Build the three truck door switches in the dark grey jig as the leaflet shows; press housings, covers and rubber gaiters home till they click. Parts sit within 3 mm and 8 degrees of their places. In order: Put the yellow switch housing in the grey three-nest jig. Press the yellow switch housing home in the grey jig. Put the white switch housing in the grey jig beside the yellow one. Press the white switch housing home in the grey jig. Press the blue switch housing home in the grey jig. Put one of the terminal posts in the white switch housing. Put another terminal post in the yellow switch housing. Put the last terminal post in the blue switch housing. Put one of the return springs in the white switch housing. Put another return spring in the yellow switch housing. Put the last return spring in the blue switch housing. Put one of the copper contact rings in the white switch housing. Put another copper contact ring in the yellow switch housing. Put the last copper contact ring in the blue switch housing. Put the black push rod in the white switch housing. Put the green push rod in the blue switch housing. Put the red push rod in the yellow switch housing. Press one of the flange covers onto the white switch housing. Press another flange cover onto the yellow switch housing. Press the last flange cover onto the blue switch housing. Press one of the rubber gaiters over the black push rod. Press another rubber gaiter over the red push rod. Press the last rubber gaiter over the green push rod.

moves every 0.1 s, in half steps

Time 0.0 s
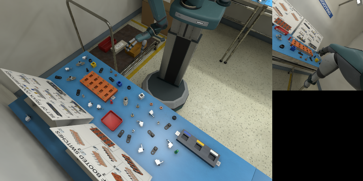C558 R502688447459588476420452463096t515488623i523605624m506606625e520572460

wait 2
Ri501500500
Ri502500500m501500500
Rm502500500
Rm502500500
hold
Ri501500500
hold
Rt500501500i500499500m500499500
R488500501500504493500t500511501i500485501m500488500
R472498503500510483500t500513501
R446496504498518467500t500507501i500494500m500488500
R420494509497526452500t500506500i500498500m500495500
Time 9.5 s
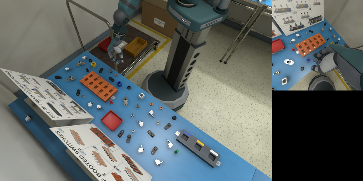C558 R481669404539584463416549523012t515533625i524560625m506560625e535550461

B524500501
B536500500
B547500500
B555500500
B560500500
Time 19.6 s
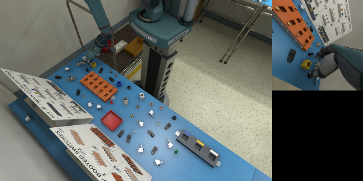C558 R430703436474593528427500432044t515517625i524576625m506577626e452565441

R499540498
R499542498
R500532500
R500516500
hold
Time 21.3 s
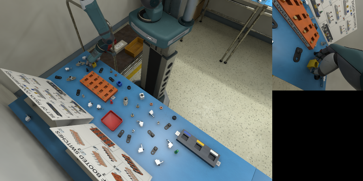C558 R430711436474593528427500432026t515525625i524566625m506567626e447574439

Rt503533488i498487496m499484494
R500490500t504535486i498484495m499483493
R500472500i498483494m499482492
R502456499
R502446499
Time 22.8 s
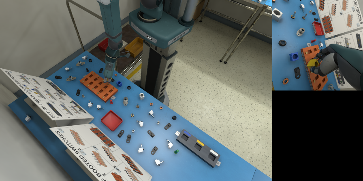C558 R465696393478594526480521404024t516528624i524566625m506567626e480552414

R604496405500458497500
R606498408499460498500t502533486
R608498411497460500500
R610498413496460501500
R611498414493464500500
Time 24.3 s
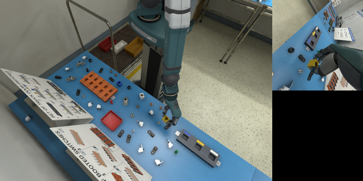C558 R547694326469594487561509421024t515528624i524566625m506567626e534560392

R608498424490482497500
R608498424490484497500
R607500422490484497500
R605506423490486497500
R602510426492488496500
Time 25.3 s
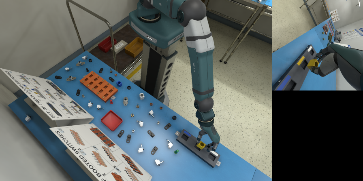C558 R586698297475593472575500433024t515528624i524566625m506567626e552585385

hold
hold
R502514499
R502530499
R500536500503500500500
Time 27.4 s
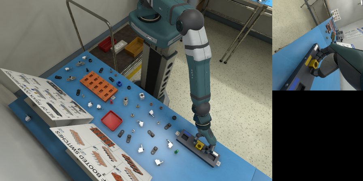C558 R586709297475593473574501433034t515522624i524570625m506572626e553593383

R500492500t500501500i500501500
R500484500i500501500
R500476500
R500474500
R500482500
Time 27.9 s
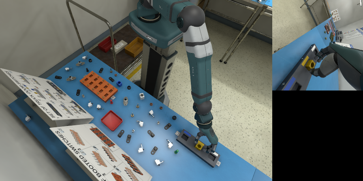C558 R586704297475593473574501433033t515522624i524571625m506571625e553590384

hold
hold
hold
R497500500504508495500t500512500i500489500m500489500
R496500498509516489500
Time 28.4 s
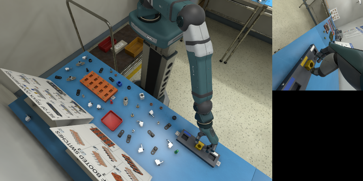C558 R586703297476594476572500430023t515528625i524566626m506566625e553589384

R496500498513528481500t500512500i500488500m500488500
R495500496516538474500t501505498i499497499m500498499
R495500496517544473500t502519493i498491497m500492496
R495502496517544473500t501504498i500497499m500497499
R495502496515536477500t502516494i499491497m499491497
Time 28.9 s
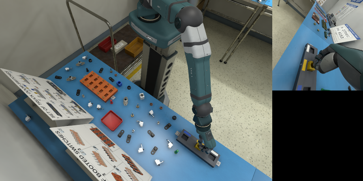C558 R586704297494600496543499410000t516543621i523555624m506555623e551590383

R496504498510526483500t503525487i498486494m499487494
R497512500506516491500t504529483i497484493m499485492
R498520501502506496500t499489504i500504502m500505503
R498520501t499489504i499503501m500505503
R498522501t498487505i500504502m501508504
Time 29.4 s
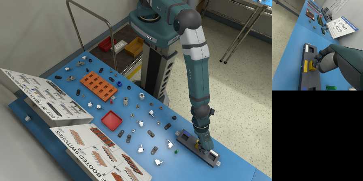C558 R586706297501600500533499406000t516542622i524553624m506552623e551593382

R498524501i500504502
Ri501506502
Rt500501500i500504502m500502502
Rt501507498i500502501m500499500
R497518502t502508497m500498500
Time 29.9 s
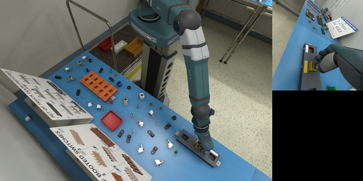C558 R586706296501600499533499406000t515541623i522550623m506552623e551593382

R495504504t500496502i501507503m501505503
R492486506i502508503m501506503
R488478507501500502500i502508503m501506503
Ri501503501m500502501
R497494502i500499500m500499500
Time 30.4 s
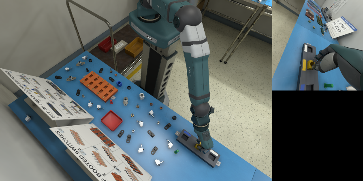C558 R584703298500600500533500406006t515537625i524558626m507558626e550589383

hold
Rm500499499
R494490505
R484478512500502500500
R456478527500506500500
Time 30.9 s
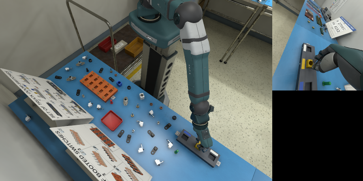C558 R582701299500600500532500405004t515537625i524557626m507556625e549586383

R424488545500510500500
R402494559500514500500
R392498566500516500500
R391500567501516502500
R392502566501516502500
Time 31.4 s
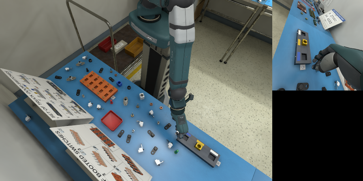C558 R556699316500600500520500402004t515537625i524557626m507556625e538572386

R411502555501514502500
R435500540503512500500
R463500520
R485500506
R496500501500500500500
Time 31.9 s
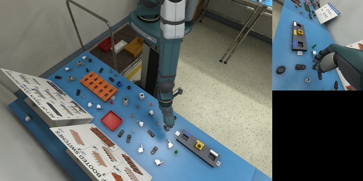C558 R544700323500600500513500401004t515537625i524557626m507556625e532567387

hold
hold
B500500497
B500500490
B500500481
B500500472
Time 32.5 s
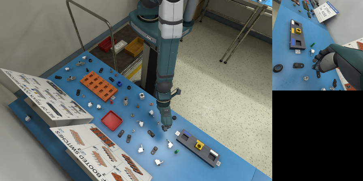C558 R540700323500600500510500400004t515537625i524557626m507556625e529567388

R497500500 B500500464
R497500500 B500500455
B500500448
R498500501 B500500441
R498500501 B500500436
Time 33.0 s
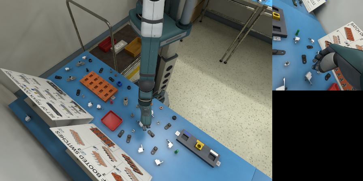C558 R514700324500600500493500400004t515537625i524557626m507556625e515567389

R498500501500500500500 B500500430
B500500426
B500500422
B500500419
B500500417
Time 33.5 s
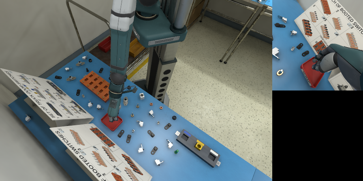C558 R473700335500600500465500406004t515537625i524557626m507556625e493567398

B500500417
B500500417
B500500418
B500500420
B500500424
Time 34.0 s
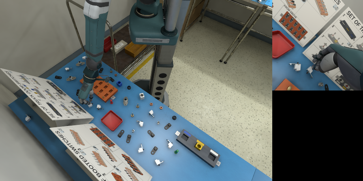C558 R435700359500600500438500421004t515537625i524557626m507556625e472567413

B500500427
B500500433
B500500439
B500500445
B500500451
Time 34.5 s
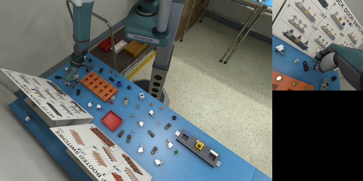C558 R411700387500600500421500439004t515537625i524557626m507556625e460567430

B500500460
B500500468
R502500499 B500500477
B500500485
R502500499
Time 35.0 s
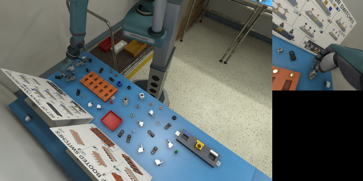C558 R402700400500600500415500448004t515537625i524557626m507556625e456567438

B495500499
B487500501
R502498499 B478500501
B469500501
B461500500
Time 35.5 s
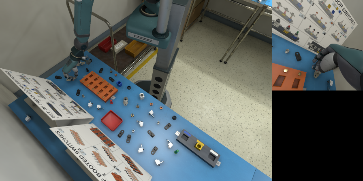C558 R410700397501600500415500448004t515537625i524557626m507556625e464567435

B453500500
B446500500
B440500500
B436500500
B433500500
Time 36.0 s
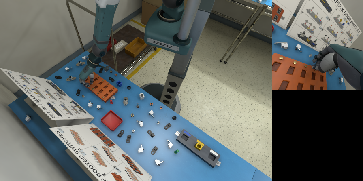C558 R437700385500600500415500448004t515537625i524557626m507556625e491567423

B431500500
B430500500
B430500500
B431500500
B434500500
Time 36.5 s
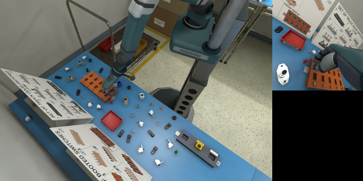C558 R471700370500600500415500448004t515537625i524557626m507556625e525567408

B439500501
B444500501
B450500500
B457500500
B465500500
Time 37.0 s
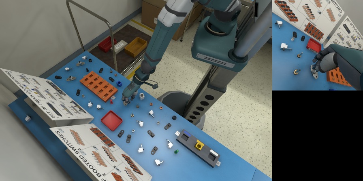C558 R498700358500600500415500448004t515537625i524557626m507556625e552567396

B474500500
B483500500
hold
B499500506
B501500518
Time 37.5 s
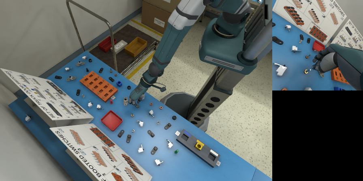C558 R506700354500600500415500447004t515537625i524557626m507556625e559567392

B500500533
R505498496 B500500547
B500500558
R500500500 B500500566
R500500500 B500500572
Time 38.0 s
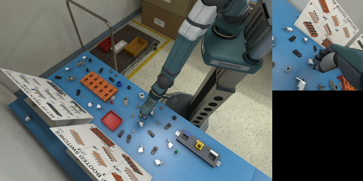C558 R521700332500600500426500433004t515537625i524557626m507556625e567567379

B500500574
B500500572
B500500567
B500500559
B500500549
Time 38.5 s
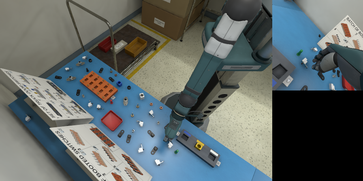C558 R549700305500600500446500416004t515537625i524557626m507556625e581567363

R500500500 B500500537
R498500501 B500500522
hold
R497500502
hold
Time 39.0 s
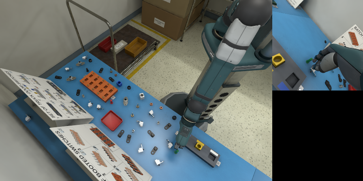C558 R557700299500600500452500412004t515537625i524557626m507556625e585567359

hold
hold
R494484509502502499500t500497499i500503499m500503500
R485470523505506496500
R463472551511514492500i500503500
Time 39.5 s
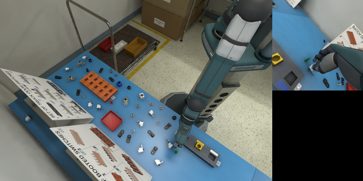C558 R556697302501600502450502413008t515535624i524558625m507559625e585564361

R444482580518522487500
R431492599520528483500
R426498606521530482500
R424502610520532480500
R422502611520534480500
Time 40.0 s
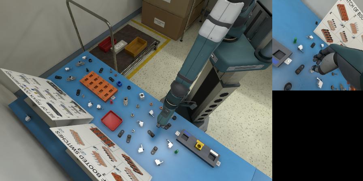C558 R539694327519597516432525431010t515534624i524560625m507559625e575559373

R421502612519534479500
R419502613518534477500
R420504615518534477500
R420504615515534477500
R425510611514534478500
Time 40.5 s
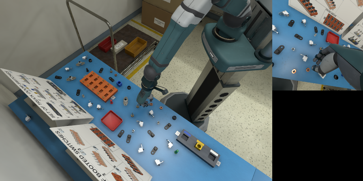C558 R520695356544587521422549460010t515534624i524560625m507559625e560562386

R434516600512532479500
R455526570508522484500
R474532536504510492500
R491522514
hold
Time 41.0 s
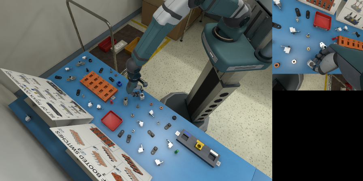C558 R510700372558580518424560477010t515534624i524560625m507559625e551571394

R500500500
hold
hold
hold
R500516500500502500500
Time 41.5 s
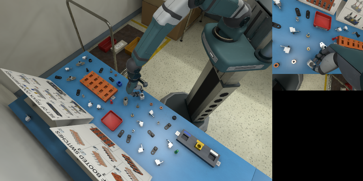C558 R510700372557580518424560476010t515534624i524560625m507559625e551571394

R498532501500504500500
R500542503500506500500
R501546502500506500500
R502538503
R502526503500504500500
